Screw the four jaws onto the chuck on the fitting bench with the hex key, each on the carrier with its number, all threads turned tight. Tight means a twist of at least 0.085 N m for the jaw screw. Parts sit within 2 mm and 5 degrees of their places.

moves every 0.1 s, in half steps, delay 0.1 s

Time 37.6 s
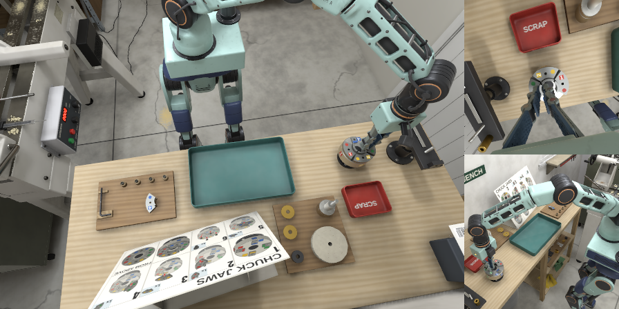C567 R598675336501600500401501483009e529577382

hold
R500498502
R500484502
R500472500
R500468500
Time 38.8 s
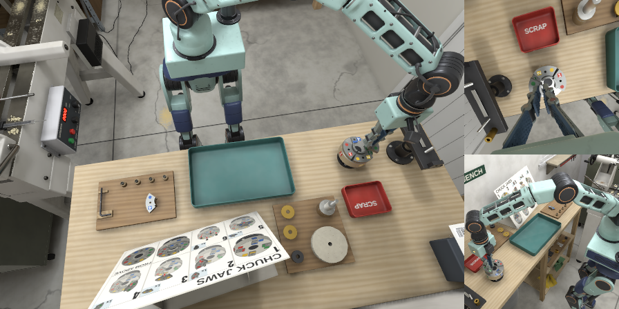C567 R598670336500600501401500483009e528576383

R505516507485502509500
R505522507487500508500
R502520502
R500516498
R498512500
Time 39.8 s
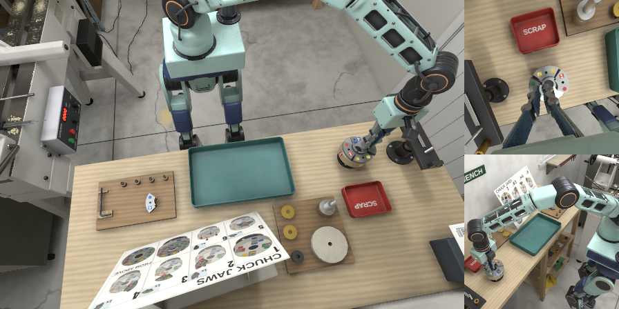C567 R599675337496600494401495484009e531578385

R492510491513502492500
R495512495509502494500
R500510498
R502506500
R502506498500500500500
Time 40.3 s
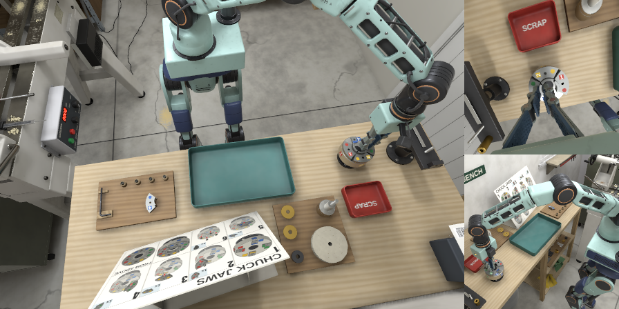C567 R598676336501600500401501484009e529577382

hold
hold
R502492500
R502480500
R500468498
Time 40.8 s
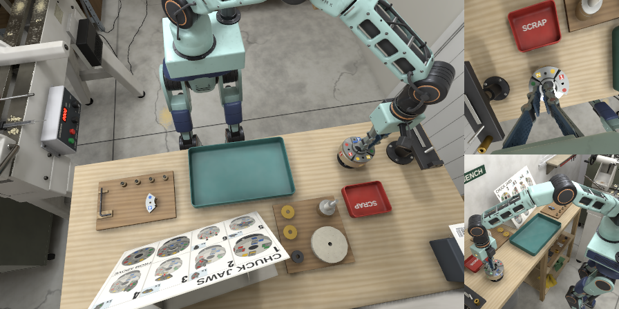C567 R598676336501600501401501484009e529577382

R500468500
R500480500
hold
hold
hold
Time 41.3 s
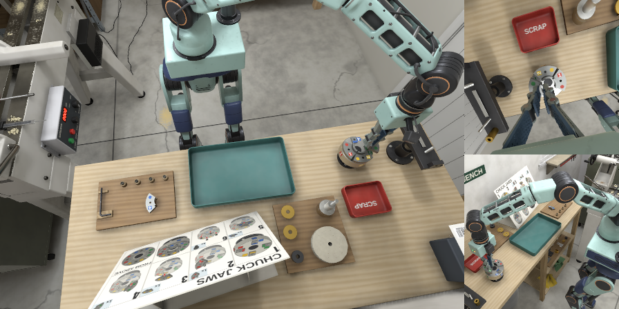C567 R598670336501600501401501484009e528575383

R503510504491500508500
R507518507486500513500
R508522509489500508500
R500520502
R496518499
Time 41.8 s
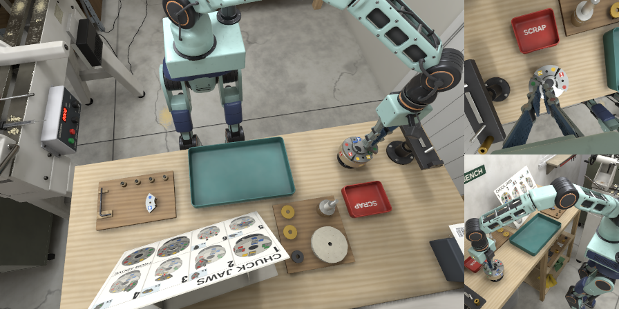C567 R599674337495600493401494484009e532578386

R500514500
R500508498
R497508496
R495510493
R494510491
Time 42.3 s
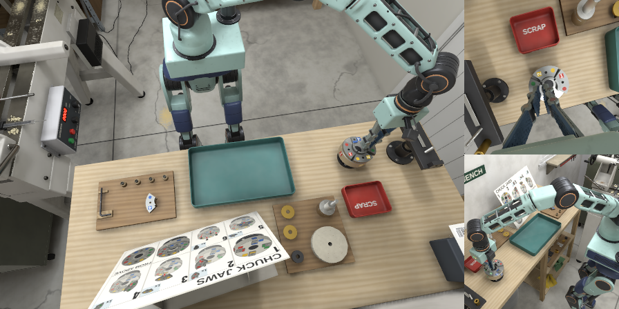C567 R599675337496600494401495484009e531578386

R492510489506500497500
R492512489513500492500
R495514493
R498514498502500500500
R500514500
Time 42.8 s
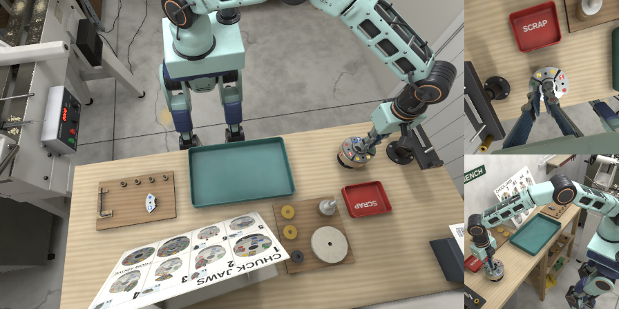C567 R598675336501600501401501484009e529578382

hold
hold
R500502498
R500488498
R498476500
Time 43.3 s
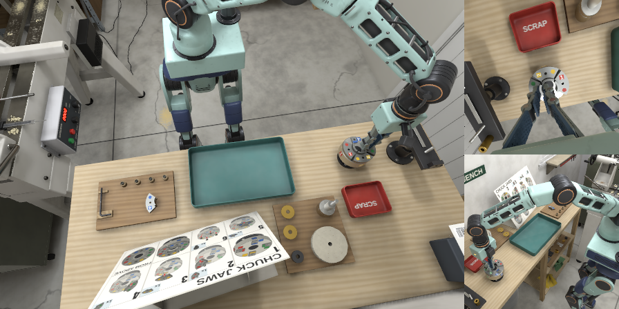C567 R598675336500600500401500484009e529578382

R498468502
R500478500
hold
hold
hold
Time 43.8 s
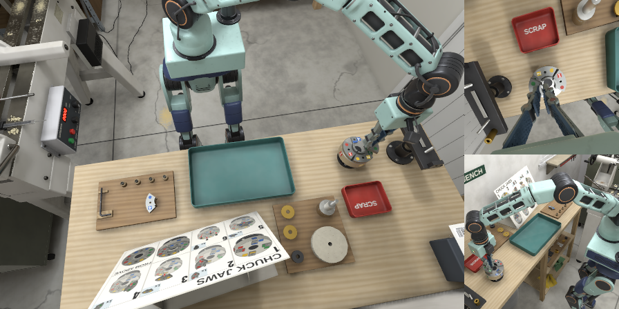C567 R598670336500600500401500484009e528576382

R503508506493500505500
R508516509487500508500
R508520509489500506500
R503520504
R498518498
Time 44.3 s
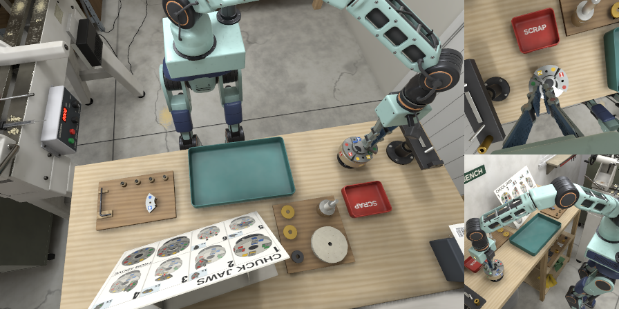C567 R599674337496600493401495484009e531578386

R498514500
R498510498
R495510495
R492510491
R492510489502502502500
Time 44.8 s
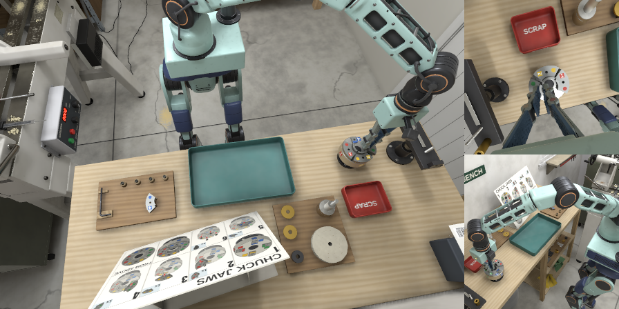C567 R599675337497600494401496484009e531578385

R492512489508502497500
R492514489511500492500
R495514493507500495500
R498516498
hold
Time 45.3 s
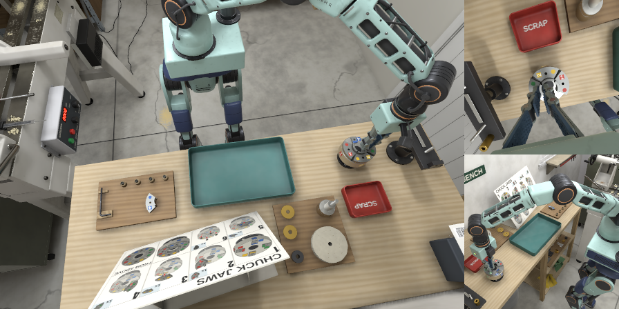C567 R598675336501600501401502484009e529578381

hold
R498502500500500502500
R498490500
R500476500
R500468500
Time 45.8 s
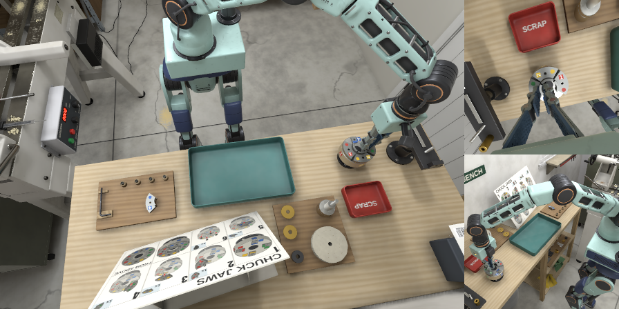C567 R598673336500600501401501484009e528577382

R500478500
hold
hold
hold
R503508506493500505500
R506516509485500509500
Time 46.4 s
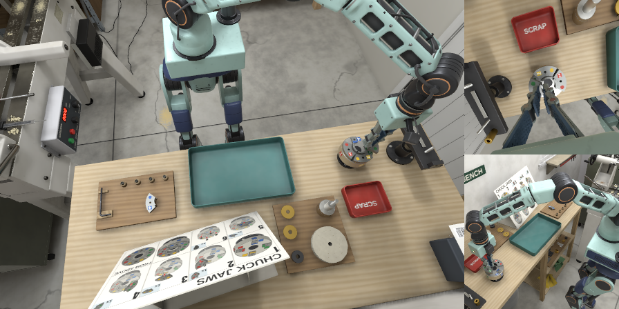C567 R598671336500600500401500484009e529576383

R508520509489500506500
R502518502496500503500
R497518496
R500514498
R498510498
